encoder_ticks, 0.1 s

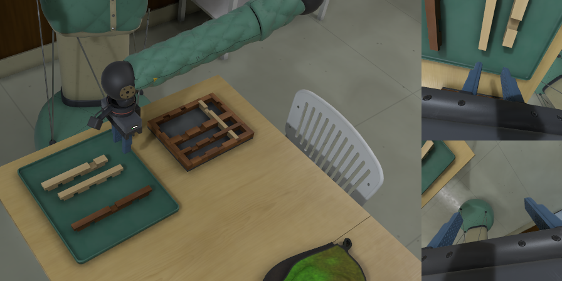R joints 123 69 -99 121 -69 103 -127, 590 -374 313, 0 0 -100, 0 -100 0, 110. L joints 107 29 -109 108 100 -76 11, 707 12 79, 0 1 -100, -90 -43 0, 34. Torso joints 483. Camera 1646 -98 1120, -64 24 -73, 22 97 12
3447,2838,927,3422,1265,3221,602,110,3262,2376,807,3281,3189,1186,2176,34,483

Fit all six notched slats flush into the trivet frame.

3447,2837,927,3422,1265,3221,603,110,3250,2315,818,3239,3193,1194,2191,34,483
